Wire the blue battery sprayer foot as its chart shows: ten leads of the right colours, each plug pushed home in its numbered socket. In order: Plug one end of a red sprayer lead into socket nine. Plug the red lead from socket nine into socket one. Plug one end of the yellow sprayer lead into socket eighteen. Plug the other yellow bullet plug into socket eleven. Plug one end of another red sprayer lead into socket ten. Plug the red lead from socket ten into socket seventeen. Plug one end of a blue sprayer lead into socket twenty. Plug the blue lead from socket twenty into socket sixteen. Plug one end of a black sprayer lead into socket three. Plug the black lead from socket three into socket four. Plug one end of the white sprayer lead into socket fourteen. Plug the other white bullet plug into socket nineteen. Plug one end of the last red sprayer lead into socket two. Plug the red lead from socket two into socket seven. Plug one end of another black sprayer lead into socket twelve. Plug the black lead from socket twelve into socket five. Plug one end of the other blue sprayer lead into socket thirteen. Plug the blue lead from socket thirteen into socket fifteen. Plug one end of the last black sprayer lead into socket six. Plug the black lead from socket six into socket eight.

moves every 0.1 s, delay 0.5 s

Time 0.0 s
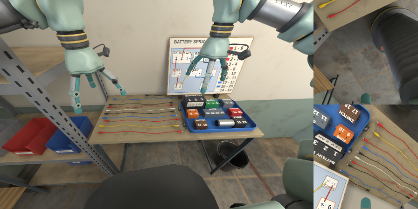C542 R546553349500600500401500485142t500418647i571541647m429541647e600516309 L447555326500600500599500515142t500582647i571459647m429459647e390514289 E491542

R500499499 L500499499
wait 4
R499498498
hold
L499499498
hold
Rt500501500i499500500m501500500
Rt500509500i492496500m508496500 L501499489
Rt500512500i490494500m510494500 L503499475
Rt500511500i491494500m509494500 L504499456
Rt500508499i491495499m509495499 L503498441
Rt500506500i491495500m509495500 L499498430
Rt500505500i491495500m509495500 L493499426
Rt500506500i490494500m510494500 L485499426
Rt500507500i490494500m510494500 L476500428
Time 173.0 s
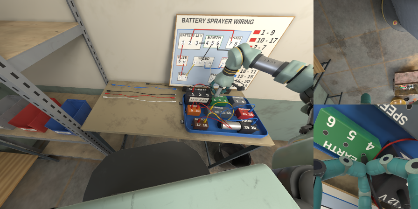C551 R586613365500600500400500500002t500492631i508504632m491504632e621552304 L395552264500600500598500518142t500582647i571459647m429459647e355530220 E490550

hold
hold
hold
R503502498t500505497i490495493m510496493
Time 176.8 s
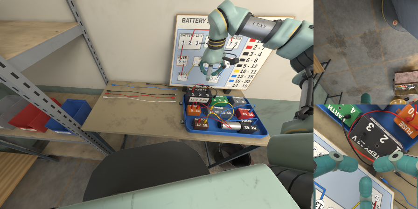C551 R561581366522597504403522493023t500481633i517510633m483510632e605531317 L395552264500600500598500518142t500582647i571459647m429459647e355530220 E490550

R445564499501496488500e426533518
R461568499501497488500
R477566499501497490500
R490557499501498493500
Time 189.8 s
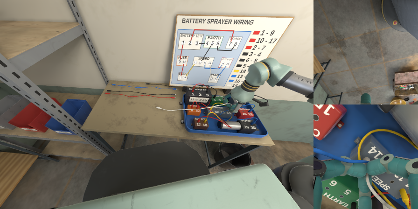C551 R600616342500600501402500482002t500493631i509504632m491504632e636555281 L395552265500600500598500518142t500582647i571459647m429459647e355530221 E490550

R509467501t500499500
R515451503
R515441504500497500500t500501500
R497441504502484503500e496486507
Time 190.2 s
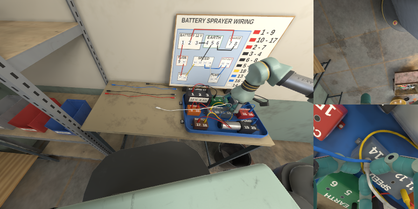C551 R599616342500600500402500482018t500482633i514508632m486508632e635554281 L395552265500600500598500518142t500582647i571459647m429459647e355530220 E490550

R471447504504469506500e493485514
R447459504506456508500
R432469505508450508500
R426477505509448507500
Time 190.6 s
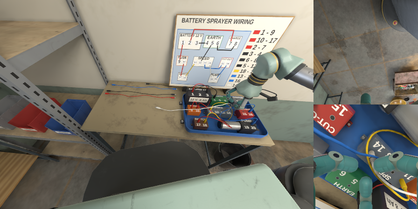C551 R603606343500600500402500482023t500480633i517510632m483510632e635553280 L395552265500600500598500518142t500582647i571459647m429459647e355530221 E490550

R424482506511449507500
R423487506512449507500
R422492505514449507500
R422496505515449506500
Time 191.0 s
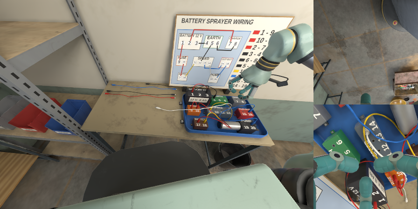C551 R594591344493600503412496452023t500481633i517510632m483510632e634549283 L395552265500600500598500518142t500582647i571459647m429459647e355530221 E490550

R422501505517450505500
R423509506518451505500
R425518506519451504500e471510535
R429529505520452504500e471515532
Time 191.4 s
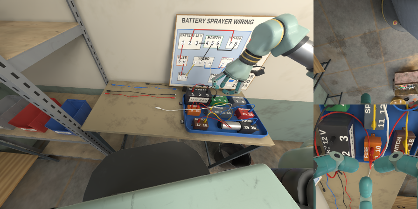C551 R570585347483598508451499413023t500481633i517510632m483510632e629547293 L395552265500600500598500518142t500582647i571459647m429459647e355530221 E490550

R433537505522452503500
R437544504524453503500
R440548504525453502500
R448552503525456502500
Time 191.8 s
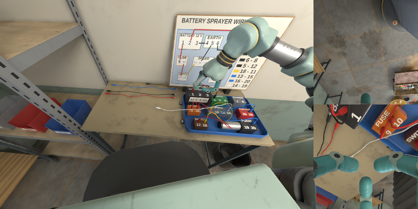C551 R545586349472595513504515401023t500481633i517510632m483510632e621547304 L395552264500600500598500518142t500582647i571459647m429459647e355530220 E490550

R457554502524460501500
R472551501519470501500
R485543500513482500500
R494529500
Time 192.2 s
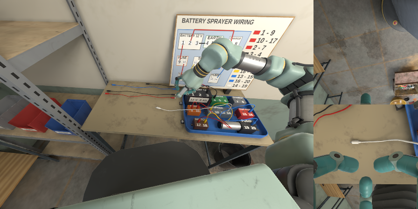C551 R524597351462591517551536422023t500481633i517510632m483510632e612552314 L395552264500600500598500518142t500582647i571459647m429459647e355531220 E490550

R499515500503497500500
hold
hold
hold
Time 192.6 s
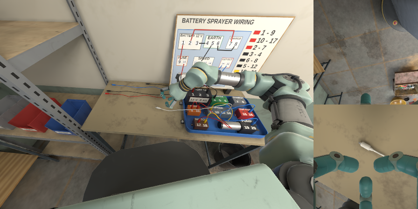C551 R510614352453586520576551460023t500481633i517510632m483510632e605563319 L395552264500600500598500518142t500582647i571459647m429459647e355530220 E490550

hold
R493509501500496500500
R485518503500493500500
R480525503500491500500
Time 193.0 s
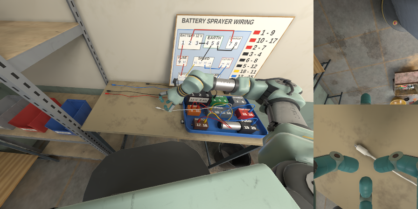C551 R509619352452585522578553465023t500481633i517510632m483510632e604567319 L395552264500600500598500518142t500582647i571459647m429459647e355531220 E490550

R481525503500491500500
R487520502
R492517501500496501500
R497513500
R499512500
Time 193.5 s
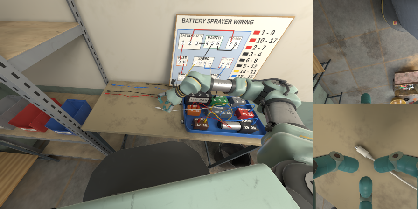C551 R506623353451585519579553469023t500481633i517510632m483510632e603568320 L395552264500600500598500518142t500582647i571459647m429459647e355531220 E490550

R500508499500500500500
hold
hold
Rt500504500i497498501m503498501
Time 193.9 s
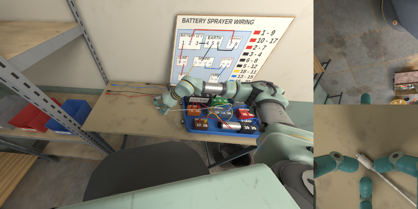C551 R502630353450585516581553474023t500481633i517510632m483510632e598573322 L395552264500600500598500518142t500582647i571459647m429459647e355530220 E490550

Rt500505500i496498501m504498501
hold
Rt500504500i495498500m505498500
Rt500504500i495498500m505498500
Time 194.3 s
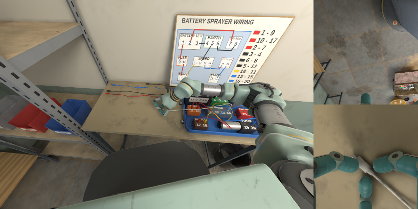C551 R501632354449585516581553474022t500481633i517510632m483510632e598575322 L395552264500600500598500518142t500582647i571459647m429459647e355531220 E490550

Rt500504500i495498500m505498500
R501500499t500499500i495497500m505497500
Rt500500499i499499499m501499499
Rt500502498i496498496m504498496
Rt500504498i495498495m505498495
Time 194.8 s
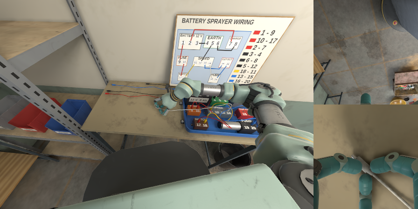C551 R501632354450585516581553474013t500486633i513507633m487507633e597575322 L395552264500600500598500518142t500582647i571459647m429459647e355531220 E490550

Rm505498496
hold
Rt500502500
hold
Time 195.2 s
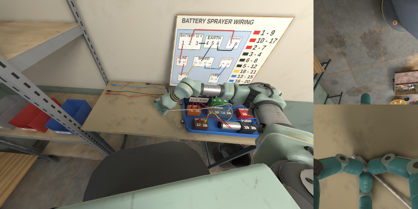C551 R501632354449585516581553474008t500487633i510505634m490505634e598575322 L395552264500600500598500518142t500582647i571459647m429459647e355531220 E490550

hold
R501495499t500500501
R501490499
R502482499
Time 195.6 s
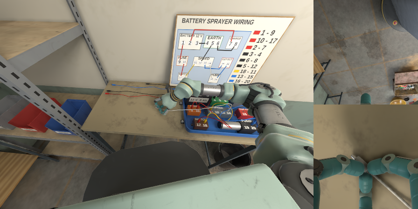C551 R501632354449585516581553474006t500490631i510505633m490506633e598575322 L395552264500600500598500518142t500582647i571459647m429459647e355531220 E490550

R503476499t500501499i495498496m506498496
R504472498t500504498i494497497m506497497
R505472498i494497496m506497496e506482501
R504478498
Ri493497496
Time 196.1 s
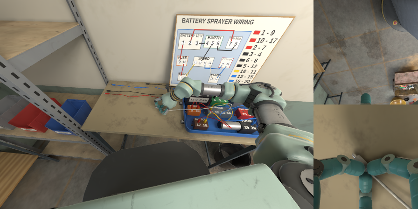C551 R502631353450585515581553474005t500489632i509505632m491505632e598574322 L395552264500600500598500518142t500582647i571459647m429459647e355531220 E490550

Rm507497496
hold
Rt500502499
Rt500502499
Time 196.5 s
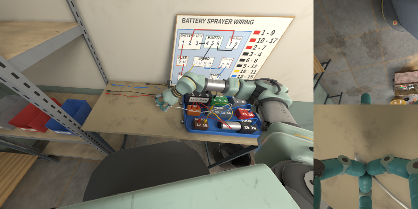C551 R503623353449585516581553474004t500491631i509505632m491504632e599570322 L395552264500600500598500518142t500582647i571459647m429459647e355530220 E490550

R502496499499501500500m507497495
R505484498495506501500
R511470496490512501500
R524457492484519502500
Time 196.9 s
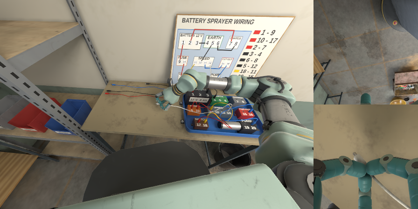C551 R503621353450585516581553474002t500492630i509504632m492504632e600568322 L395552264500600500598500518142t500582647i571459647m429459647e355530220 E490550

R538451487479524501500
R552449483475529501500
R561450479473531500500
R567454477472533500500
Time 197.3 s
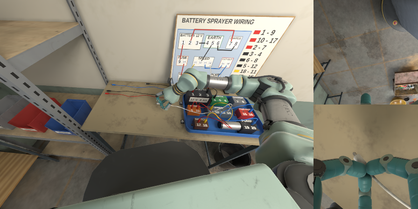C551 R503620353450585515581552473002t500492630i509504632m492504633e600567322 L395552264500600500598500518142t500582647i571459647m429459647e355530220 E490550

R570459476473533499500
R573469474473533498500
R576480473473533497500
R579489472473533496500
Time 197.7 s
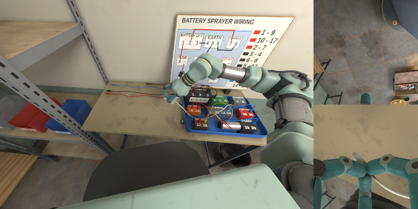C551 R515605349452587509568544441002t500492630i509504632m492504633e607560318 L395552264500600500598500518142t500582647i571459647m429459647e355530220 E490550

R581493472473534495500
R581495472473534494500
R581496472473534493500
R580497472474534492500
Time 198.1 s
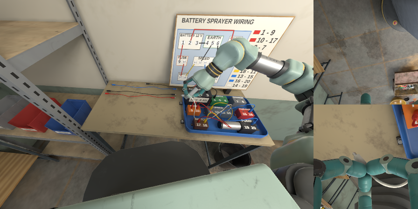C551 R537593342454589500541521411002t500492630i509504632m492504633e620553306 L395552264500600500598500518142t500582647i571459647m429459647e355530220 E490550

R580497472475533491500
R580497472475534490500
R579499473475534489500
R576507474475534488500
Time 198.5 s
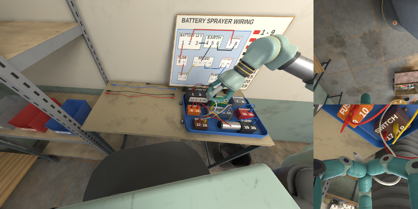C551 R562590333457590491506493400002t500492630i509504632m492504633e631552289 L395552264500600500598500518142t500582647i571459647m429459647e355530220 E490550

R568519477477532488500
R548535483481526489500
R528547490486518492500
R511548495492510494500
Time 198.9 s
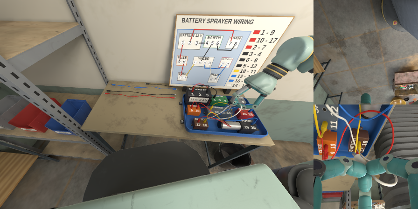C551 R587590325459590482468468411002t500492630i509504632m492504633e637551274 L395552265500600500598500518142t500582647i571459647m429459647e355530221 E490550

R503541498496505497500
R500526499
hold
hold
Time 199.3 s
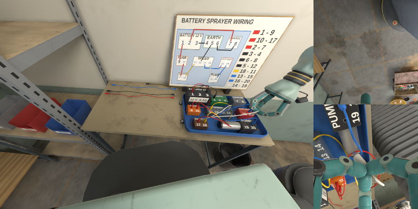C551 R606596318462589473438454436002t500492630i509504632m492503633e640551265 L395552265500600500598500518142t500582647i571459647m429459647e355530221 E490550

hold
hold
hold
hold
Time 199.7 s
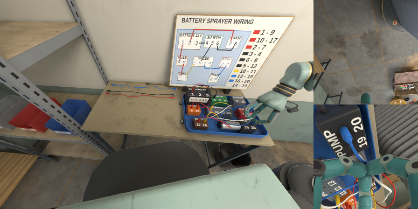C551 R608609317463588471432453443002t500492630i509504632m492503633e640552265 L395552265500600500598500518142t500582647i571459647m429459647e355530221 E490550

R499498499
hold
hold
R499498499
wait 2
R499502499t500503499i492497495m508497495
R499504499
R499506499
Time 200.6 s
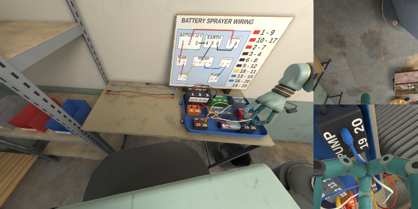C551 R608609318463588471432453443002t500492630i509504632m492503633e640552265 L395552265500600500598500518142t500582647i571459647m429459647e355530221 E490550

R500505499
R500505499
R500504498
R500503499
R501503499
R502502500
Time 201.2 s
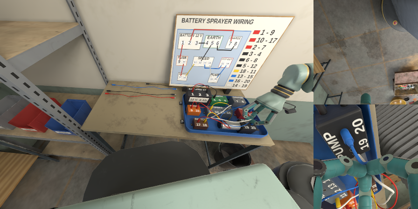C551 R608610318463588471432453443001t500493631i509504633m492504633e640552265 L395552265500600500598500518142t500582647i571459647m429459647e355530221 E490550

R503502501
R504501502
R505501503
R505502503
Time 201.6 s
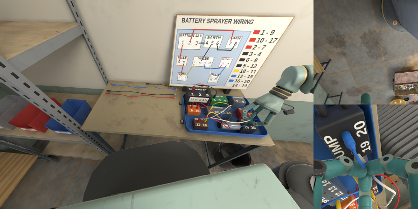C551 R608612318463588471432453443001t500493630i509504633m492504633e640552265 L395552265500600500598500518142t500582647i571459647m429459647e355530221 E490550

R505502502501500499500t500503499i492495494m509496494
R504502501503500496500
R502502500506500492500
R501502499510500488500i491495494m509495494
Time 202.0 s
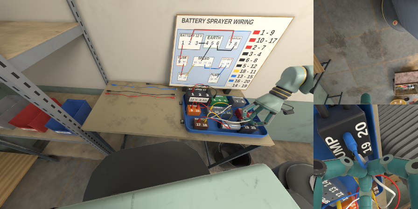C551 R608612318463588471432453443001t500493630i508504633m492504633e640552266 L395552265500600500598500518142t500582647i571459647m429459647e355530221 E490550

R501501499512500485500
R500501498514500483500t500503498e503501482 Le500500501
R500502498515500481500
R500502499516500480500
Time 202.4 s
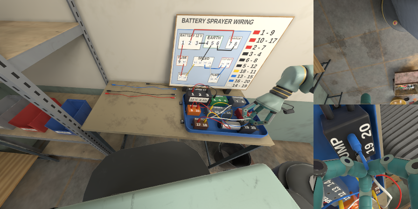C551 R610612319464589472432454443001t500494631i509505633m491504633e640553266 L395552265500600500598500518142t500582647i571459647m429459647e355530221 E490550

R500502499516500480500
R500502499512500485500
hold
hold
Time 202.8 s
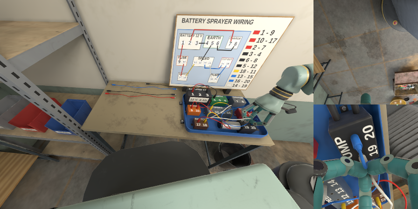C551 R610612319477595482427470439001t500494631i509505633m491504633e641552262 L395552265500600500598500518142t500582647i571459647m429459647e355530221 E490550

hold
hold
R503503500t500505496i489495492m512495492
R504503499t500509493i484492487m517492487
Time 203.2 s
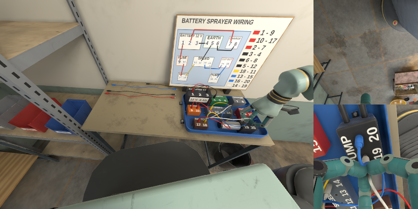C551 R610612319497600497423496436001t500493631i509504633m491504633e641552257 L395552265500600500598500518142t500582647i571459647m429459647e355530221 E490550

R505505499t500511492i482490485m519491484
R504506499
R504508499
R504509500i481490484
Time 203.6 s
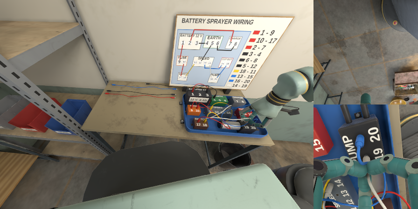C551 R610612319500600500423500436002t500493631i509504633m491504633e641552257 L395552265500600500598500518142t500582647i571459647m429459647e355530221 E490550

R504510500
R504509500
hold
hold
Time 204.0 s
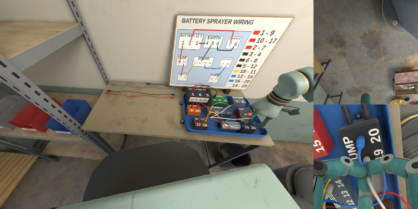C551 R610613320500600500423500436002t500493631i509504633m491504633e642552256 L395552265500600500598500518142t500582647i571459647m429459647e355530221 E490550

hold
hold
hold
R502503499t500509493i483491486m517491486
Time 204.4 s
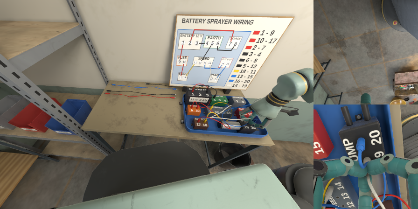C551 R611614320500600500423500436002t500494631i509504633m491504633e642552257 L395552265500600500598500518142t500582647i571459647m429459647e355530221 E490550

R500499499t500500497i492496493m508497493
R500498499t500491501i503503498m497503498
R500497500t500488502i508506500m493506500
R500495500t500488503i509507501m492507501
R500492499t500494501
R502481501i503501501m497502501
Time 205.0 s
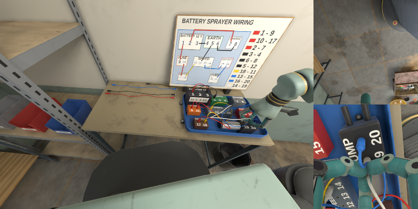C551 R611614320500600500423500436002t500494631i509504633m491504633e642552257 L395552265500600500598500518142t500582647i571459647m429459647e356530222 E490550

R506468504
R512453511i499499500
R511444517m500499500
R492444523501502497500
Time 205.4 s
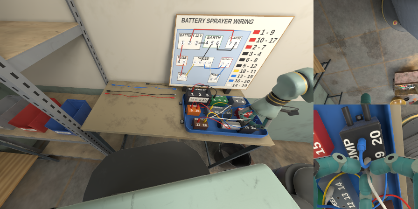C551 R610613319500600500423500436017t500483633i514508632m486508632e641552256 L395552265500600500598500518142t500582647i571459647m429459647e355530221 E490550

R467451527502504494500
R443464532503506491500
R429475535503507490500
R423483537504508490500e465490584
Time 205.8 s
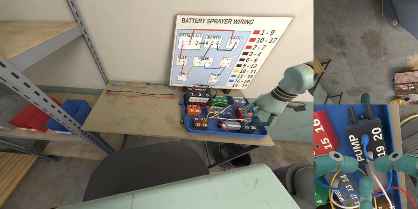C551 R612606321500600500423500436023t500481633i517510633m483510633e641551257 L395552265500600500598500518142t500582647i571459647m429459647e355530221 E490550

R421486537504507491500e457479583
R422486537504507491500e450468578
R423486536504507491500e442459573
R423486536505508490500e434457568
